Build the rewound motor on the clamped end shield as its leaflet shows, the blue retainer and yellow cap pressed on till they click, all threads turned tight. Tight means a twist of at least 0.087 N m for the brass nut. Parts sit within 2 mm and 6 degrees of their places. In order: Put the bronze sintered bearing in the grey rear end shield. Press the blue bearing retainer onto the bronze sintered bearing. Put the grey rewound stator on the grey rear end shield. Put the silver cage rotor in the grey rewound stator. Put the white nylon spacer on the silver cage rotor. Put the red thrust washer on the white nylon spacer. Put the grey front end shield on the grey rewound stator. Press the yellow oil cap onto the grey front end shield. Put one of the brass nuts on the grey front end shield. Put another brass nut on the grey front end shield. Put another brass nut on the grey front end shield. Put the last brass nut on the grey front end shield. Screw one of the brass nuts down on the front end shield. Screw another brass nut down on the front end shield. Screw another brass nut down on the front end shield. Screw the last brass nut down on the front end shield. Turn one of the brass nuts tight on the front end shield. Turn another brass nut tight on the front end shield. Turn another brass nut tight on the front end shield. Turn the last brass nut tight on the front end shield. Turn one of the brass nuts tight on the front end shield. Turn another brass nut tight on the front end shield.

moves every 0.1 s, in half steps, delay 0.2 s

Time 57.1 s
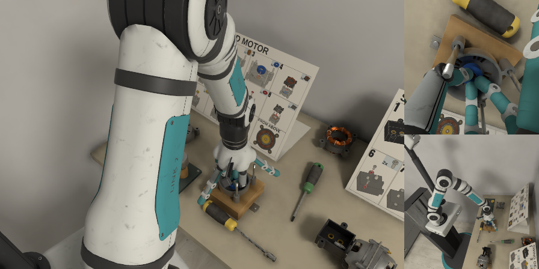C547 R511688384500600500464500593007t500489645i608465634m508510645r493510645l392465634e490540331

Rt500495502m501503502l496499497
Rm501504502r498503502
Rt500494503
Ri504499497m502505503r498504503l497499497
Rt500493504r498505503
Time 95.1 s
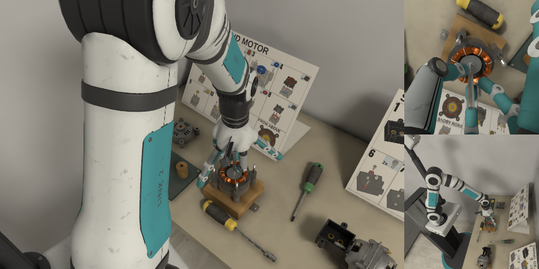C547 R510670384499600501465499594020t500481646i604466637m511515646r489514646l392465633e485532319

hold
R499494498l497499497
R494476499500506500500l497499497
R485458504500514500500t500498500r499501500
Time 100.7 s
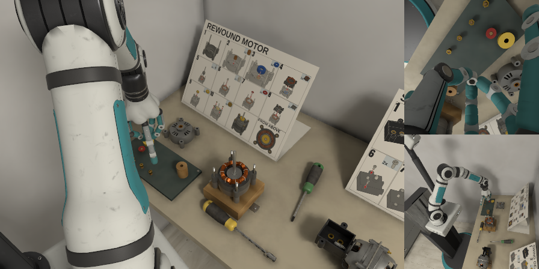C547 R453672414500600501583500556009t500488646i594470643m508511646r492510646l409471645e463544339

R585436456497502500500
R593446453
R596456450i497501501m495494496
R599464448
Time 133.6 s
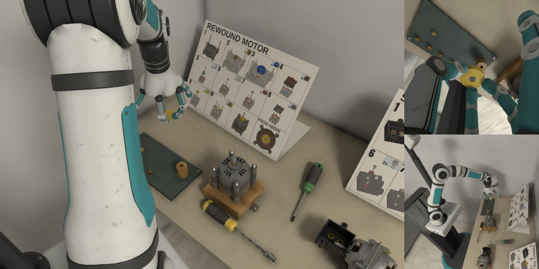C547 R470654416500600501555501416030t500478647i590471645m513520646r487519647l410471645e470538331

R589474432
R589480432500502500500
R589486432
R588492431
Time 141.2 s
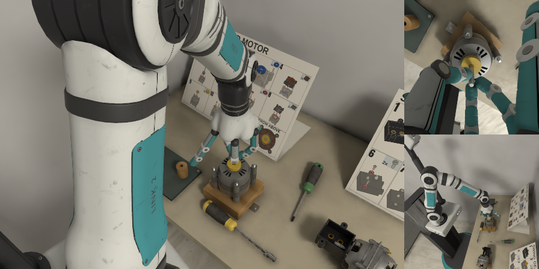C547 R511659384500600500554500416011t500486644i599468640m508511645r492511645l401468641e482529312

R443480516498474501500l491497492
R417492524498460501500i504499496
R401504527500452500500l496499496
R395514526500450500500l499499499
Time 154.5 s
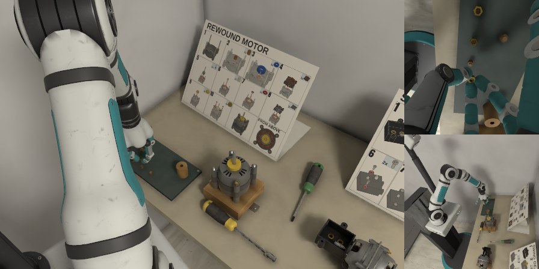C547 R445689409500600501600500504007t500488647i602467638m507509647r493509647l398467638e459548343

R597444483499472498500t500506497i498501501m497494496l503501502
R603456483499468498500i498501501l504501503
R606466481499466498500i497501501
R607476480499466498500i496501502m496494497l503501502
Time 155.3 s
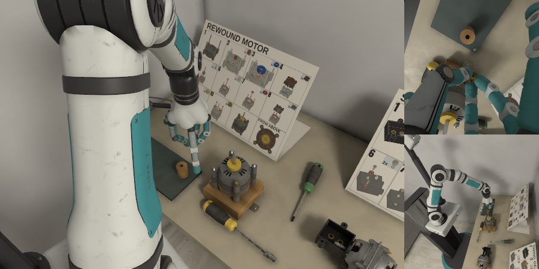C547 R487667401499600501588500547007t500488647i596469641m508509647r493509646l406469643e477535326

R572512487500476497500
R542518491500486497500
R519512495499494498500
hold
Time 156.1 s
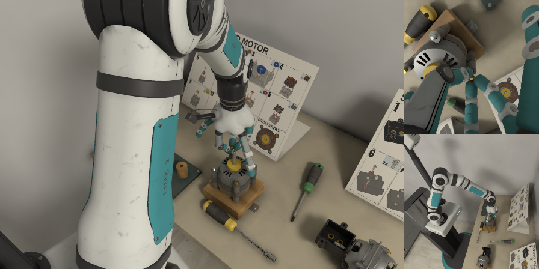C547 R510670397500600500574500568007t500488647i594469643m508509647r493509647l407470643e486537327

R499516496
R499518496
R500514497t500504498m497495497r502498499
R500506497t500501499m499498499r501499499
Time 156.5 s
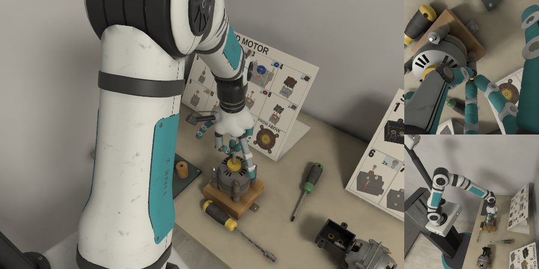C547 R510672397500600500574500567007t500488647i594469643m508509647r493509647l407470643e487537328

Rt500499500m500501500r500501500
Rm501501500
Rt500499500r499501500
Rt500498500m501501500r499501500
Rt500496501m502502500r498502500
R500500497t500496501
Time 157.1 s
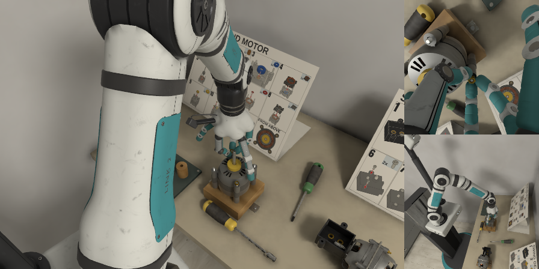C547 R510674397500600500574500567009t500488646i594469643m509510648r492510647l407470643e487538329

Rt500496501m501501500
Rt500496501
Rt500495502
hold
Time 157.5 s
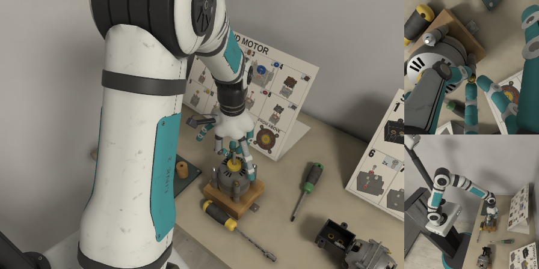C547 R510674397500600500574500567013t500486646i594469643m510512648r491511647l407470643e487538329

hold
R495478497t500495502
R486458499502498499500t500493502m501502500r499502500
R459454507502494499500t500497501i509497494l491497495
R432462514500492500500t500501499i513496491m500502499l489496493
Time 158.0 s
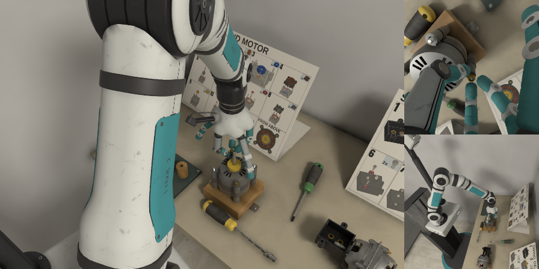C547 R509671397500600500574500567016t500482647i594469643m510512648r491512647l407470643e486538328

R410472519500490500500t500503499i513496491l488496492
R398482524501486502500i510497493l490497493
R392494523501486502500i507498494l493498494
R392502523500486500500l495498495
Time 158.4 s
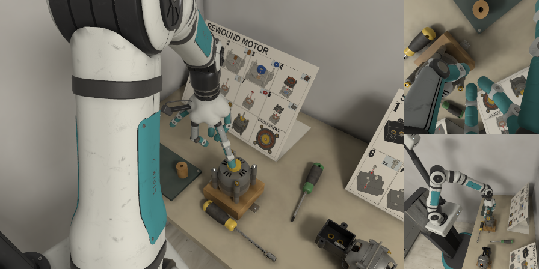C547 R493664401501600500569499573019t500482647i607465634m510514647r490513647l395466635e480534324

R394508522498486501500l496499497
R394512522500486503500i502500499
R397522522501488502500i501500499
R398530521501488502500
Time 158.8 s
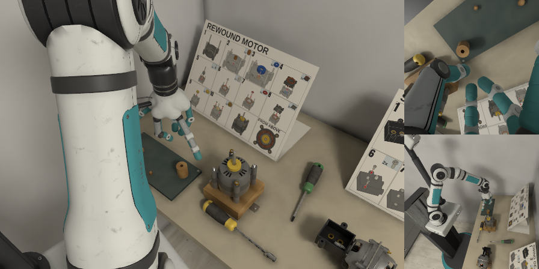C547 R469665407501600500561500580018t500483647i612464630m510514647r490513647l387463629e471536328

R403542520501488502500
R410552519501488502500
R423568516501490502500
R440576512501492502500
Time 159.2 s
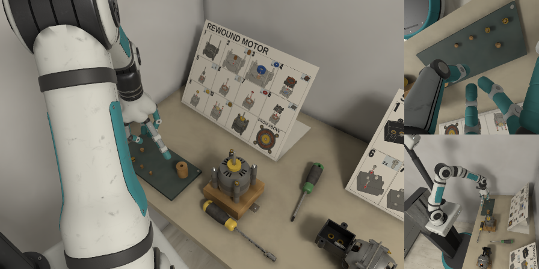C547 R447673413501600500553500585018t500483647i612464629m510514647r490513647l387464629e462542336

R465568508
R484552503501498502500
R496528498
hold
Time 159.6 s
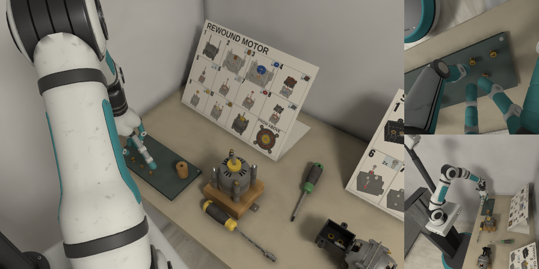C547 R436688416501600500549500587018t500483647i612464629m510514647r490513647l387464629e454552346

hold
hold
R502520499
R502542499
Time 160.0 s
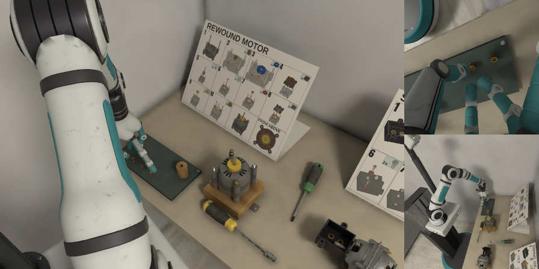C547 R435691416500600500548500588018t500483647i612464629m510514647r490513647l387464629e454554347

R502542499
R502528499
R500512497
hold
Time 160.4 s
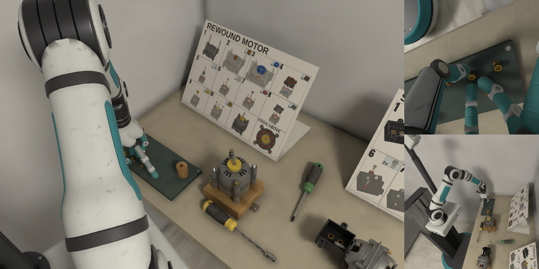C547 R435699416500600500548500588018t500483647i612464629m510514647r490513647l387464629e453558351

hold
Rt500502500m499499500r501499500
Rt500505500m497496500r503496500
Rt500505500
Rt500505500m497496500r504496500
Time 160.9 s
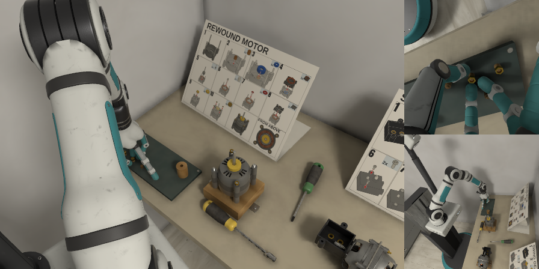C547 R435700416500600500548500588018t500483647i612464629m510514647r490513647l387464629e453559351

Rt500505500m497496500r504496500
Rt500501500m499499500r504495500
Rt500503497i499500501m498497497r502497497l501500501
Rt500506496i497501503m496495496r503496496l504501503
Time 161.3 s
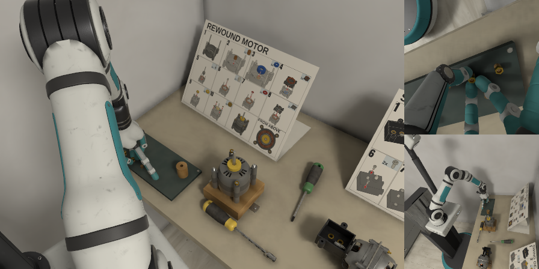C547 R435700416500600500548500588008t500488648i612464629m508510648r493510648l387464629e453559351

Ri495501504m496496497l506502505
Rt500505498i494502505r503497498l506502505
Ri494502505l506502505
Ri494502504l506502505
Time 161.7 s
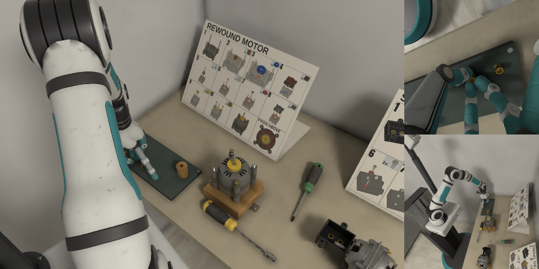C547 R435700416500600500548500588007t500489646i610464631m507510647r493508647l391465632e453559351

Rt500505497i494502504r504497497l506502504
R502494499i494502504m497495497l505501503
R503468497l504501503
R505440496i496501503l505502503
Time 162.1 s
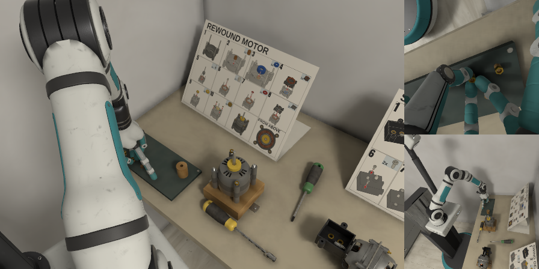C547 R435700416500600500548500588007t500489647i602467637m507510647r493509647l398467638e453559351

R515412493i496501503m496495497
R527396489i495502503l502501501
R545394482500502500500r503497498l502501501
R559402478
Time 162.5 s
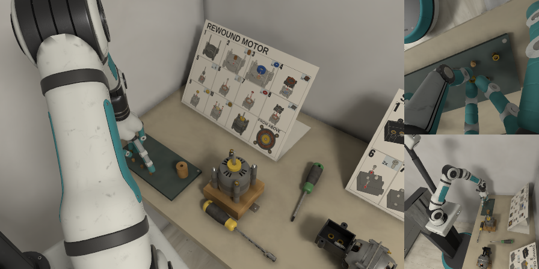C547 R437688415500600501548499588007t500489646i597468641m508510647r494509646l404469642e455551346

R575416475497504500500
R585428472
R594438467499504498500
R600446465
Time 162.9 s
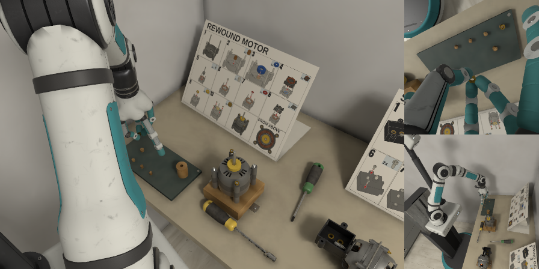C547 R450666411500600501550500587007t500489646i594470643m508510647r494509647l406470643e463539332

R603456462499504498500
R605466464500504500500
R607474464500504500500
R611480462499504498500
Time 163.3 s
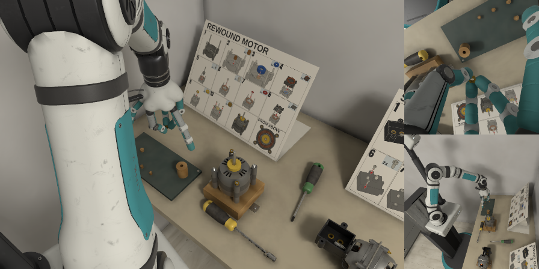C547 R471654403500600501552500585007t500489646i594470643m508510647r494509647l406470643e471532320

R611486462499504498500
R611492462499504498500
R611502462499504498500
R608512461500504497500
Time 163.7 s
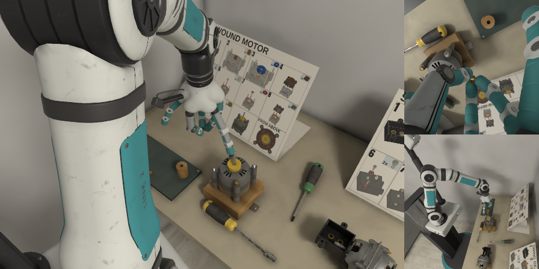C547 R495650395499600501555500584007t500489646i594470643m508510647r494509647l406470643e478529312

R592522467500504497500
R572534475
R543554486499502498500
R518568493
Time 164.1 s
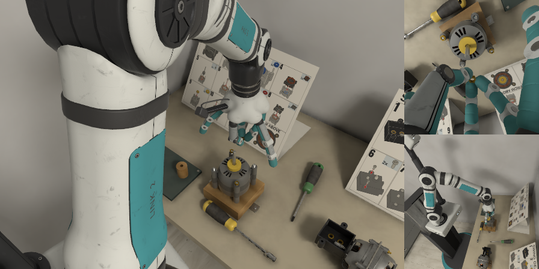C547 R518652387499600501557500582007t500489646i594470643m508510647r494509647l406470643e484529311

R503566497
R500554497
R497530497
hold
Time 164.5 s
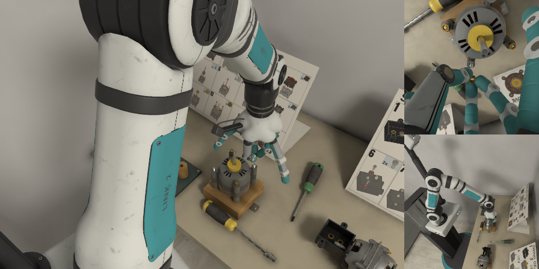C547 R524666385499600500558501581007t500489646i594470643m508510647r494509647l406470643e490533319

Rm495495496r503498498l501500500
hold
R500500497
R502506496
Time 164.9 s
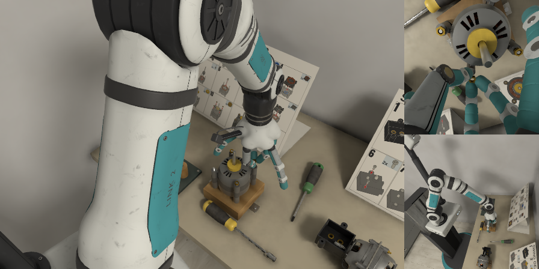C547 R524670385500600500558500581007t500489646i594470643m508510647r494509647l406470643e491535321

R502514496
R502516496
R500512497t500503498m497496497
R500506497t500501499m499499499r501499499
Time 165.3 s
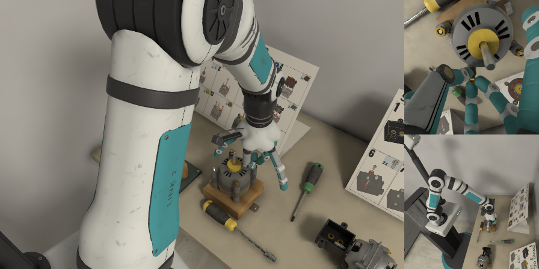C547 R524672385500600500558500581007t500489646i594470643m507510647r493509647l407470643e491535322

Rt500500499m500501500r500501500
Rt500499500m500501500r499501500
Rm500501500r499501500
Rt500499500m501501500r499502500
Rt500498500m501501500r499502500
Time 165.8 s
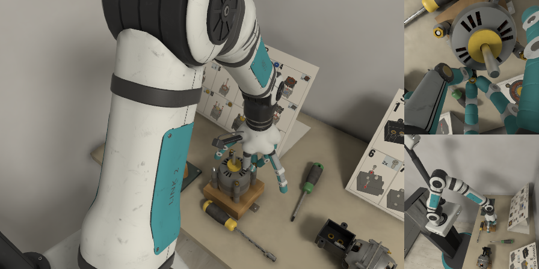C547 R524674384500600500558500581009t500488646i594470643m508511647r493510646l407470643e492536323

Rt500498500
Rt500498500
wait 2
R497470497t500499501
R497440497
R497422497i509497495l491497495
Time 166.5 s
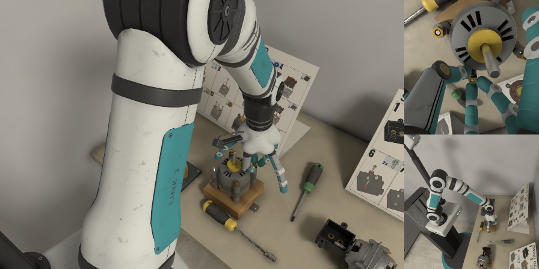C547 R524673384500600500558500581013t500485646i594470643m509512647r492511646l407470643e492536323

R493422501500498500500t500499500i514495491m501501500r499502500l488496493
R469438510500488500500i514495490m501502500r498502500l488496492
R441456520500478500500t500499500i510497492l489496491
R414470531500472500500t500499500i506498495l492497493
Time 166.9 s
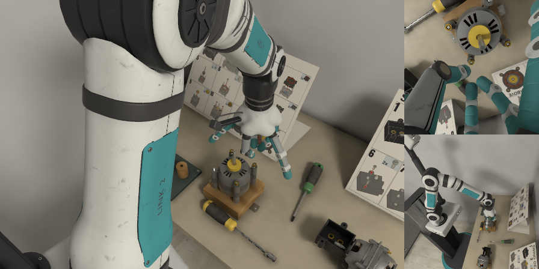C547 R522657385500600501557500582015t500484647i604466637m509513647r491512646l398467638e487531314

R397480538500466500500i504499497l494498495
R389488538500462500500
R389496538500460500500
R389504538500460503500i501499499
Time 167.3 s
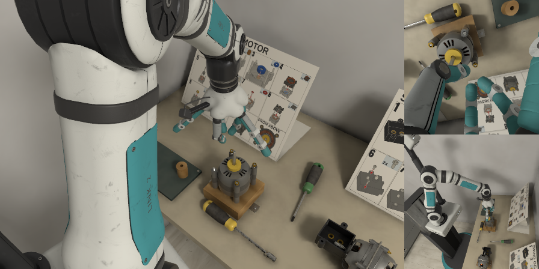C547 R502651393501600500536500593018t500483647i612464630m510514647r490513646l388464630e480529313

R389508541500462503500
R391514540501462502500
R389520539501462502500i501500499
R391526537501462502500
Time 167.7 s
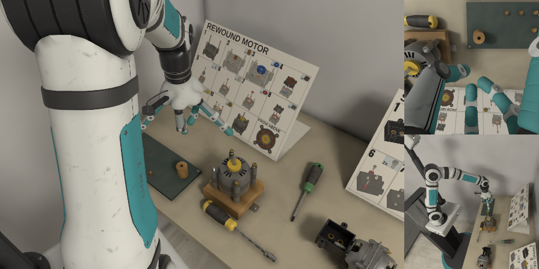C547 R478653403501600500506500600018t500483647i612463630m510514647r490513646l387463629e474531318

R394532538501462502500
R398540537501464502500
R401548537501466502500
R407560535501468502500
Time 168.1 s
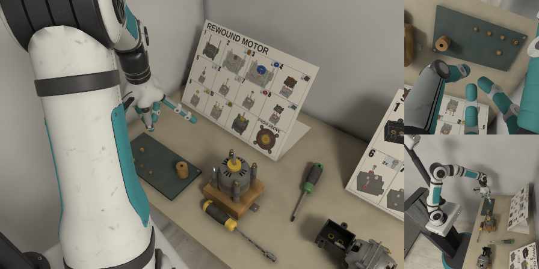C547 R454659412501600500477500597018t500483647i611464630m510514647r490513646l387463629e466536328

R416572530501470502500
R432586524501476502500
R450594518501482502500
R472582510501488502500
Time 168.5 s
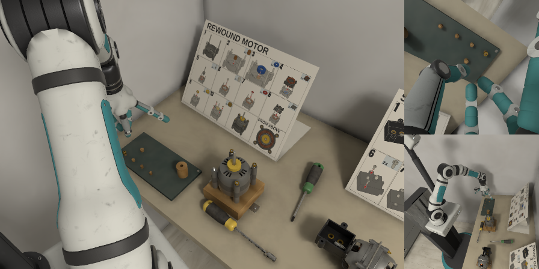C547 R434674420501600500455501589018t500483647i611464631m510514647r490513646l387463629e456547341

R488562504
R497532500
R500508497501500502500
hold
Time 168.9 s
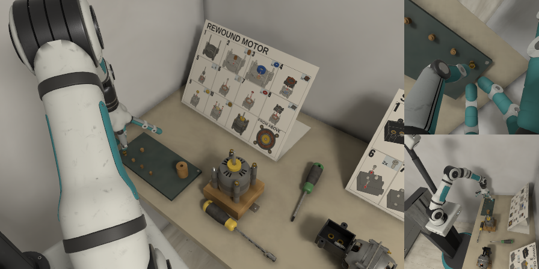C547 R428691422501600500448501586018t500483647i611464631m510514647r490513646l387463629e450558350

hold
R502522499
R502542499
R500540497
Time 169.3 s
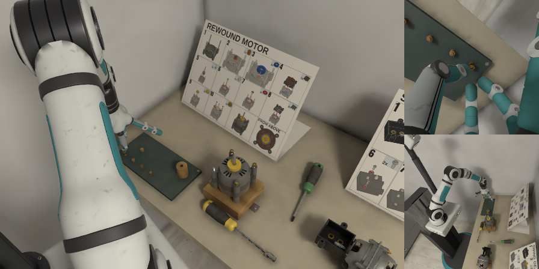C547 R428691422500600500448500585018t500483647i611464631m510514647r490513646l387463629e450558350

R499526498
R500512497
hold
R502498499
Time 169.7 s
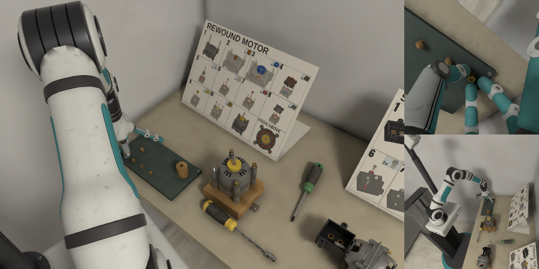C547 R428699422500600500448500586018t500483647i611464631m510514647r490513646l387463629e449563354

Rt500502500m499498500r501499500
Rt500505500m497496500r503497500
Rt500505500m497496500
Rt500506500m497495500r503496500
Rt500506500m497495500r503496500
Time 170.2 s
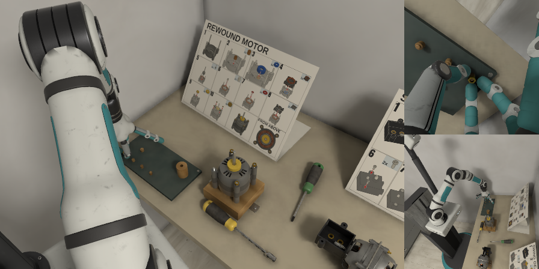C547 R428700422500600500448500586015t500485647i611464631m509513647r491513647l387463629e449564354

Rt500500499m499499499r503496500
Rt500503498m497497498r501498499
Rt500507496i499500500m496494496r503496497l503501503
Rt500507497i497501503m497495497r502498497l506502505
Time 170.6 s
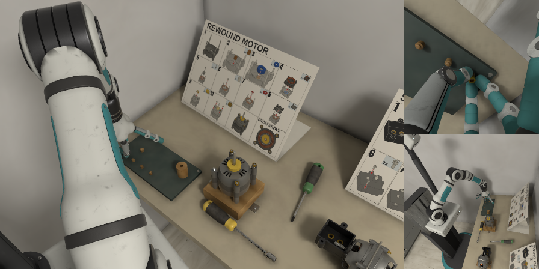C547 R428699422500600500448500586008t500489648i611464631m507510648r493510648l387463629e449563354

Ri497501503m497495497l506502505
Rt500505497i498501502l505502504
Rl506502504
hold
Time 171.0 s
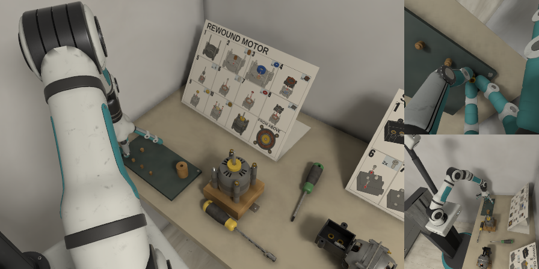C547 R428700422500600500448500586007t500489647i608465634m507510648r493509646l393465634e449564354

R500494497i499500501l505501503
R503472497
R506444495
R521422485500498500500
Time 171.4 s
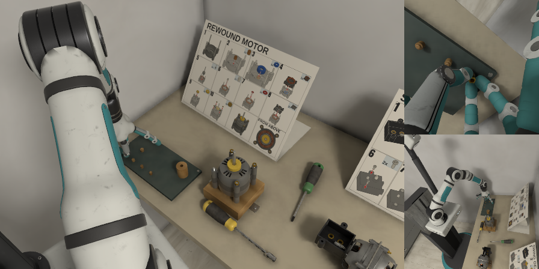C547 R428699422500600500448500586007t500489647i606466635m507510648r493509646l398467638e449563354

R541414474500496500500
R562420465500496500500
R577432458499494498500t500506497i499501501m496494496r503498498l502501502
R586446453499494498500i498501502m496493496l503501502
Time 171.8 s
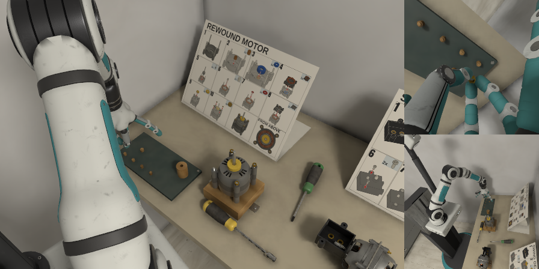C547 R433684420500600501447499585007t500489647i606465635m507510648r493509646l400467639e454552346

R589458451500494500500i497501502l504502503
R592468448500492500500l504502503
R594474447499492498500i498501502l504501502
R595478446499492498500i496501503m495493496
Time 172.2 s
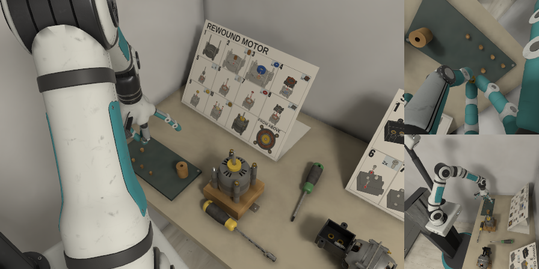C547 R451672410500600501443499582007t500489647i604466637m507510648r493509646l402468640e463540334

R598484446499492498500
R598490446499492498500t500507497i499500501
R596494447499492498500
R594498447499494498500i502499499r503498499
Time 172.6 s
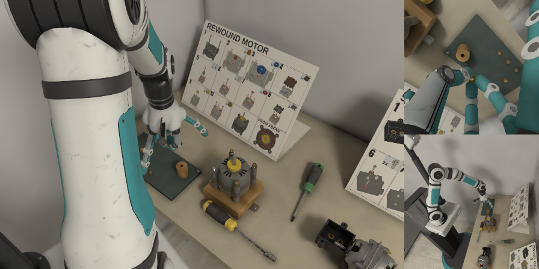C547 R472667398499600501438499578007t500489647i600468640m507510648r493509646l406469643e472533323

R587504452499494498500
R565512465499494498500
R541518477
R518514488i499501500
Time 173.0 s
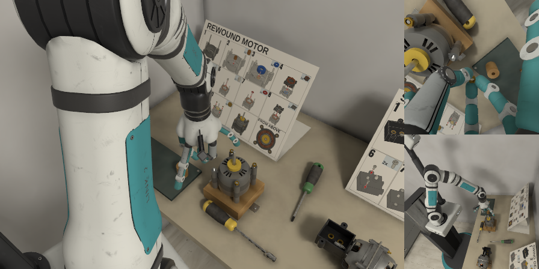C547 R492667386499600501434499575007t500490647i601467639m507510648r493510647l406469643e478531317

hold
Ri498501501
Ri495502503
hold
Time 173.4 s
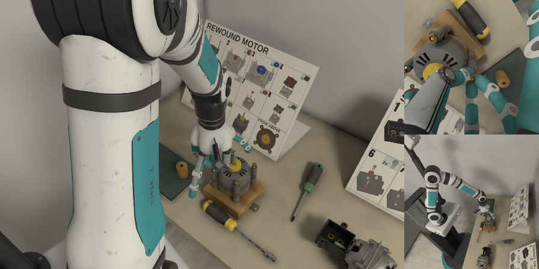C547 R498670383500600500433500574007t500490647i600468639m507510648r493510647l406469643e480531317

R500506497i495501503
R499514496
R499516496
R500512497t500505497m496494496
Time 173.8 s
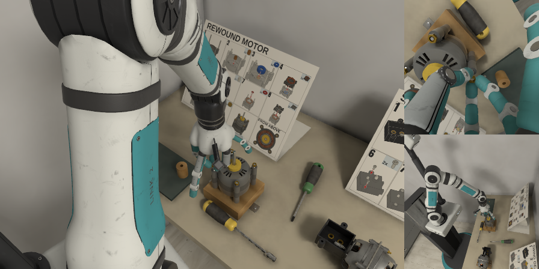C547 R498671383500600500433500574007t500490647i595469642m507510648r493510647l406469643e480531318

R500506497t500502499i501500500m499498499r501499500
Rt500499500m500501500r500500499
Rm501501500r500501500
Rt500499500r500501500
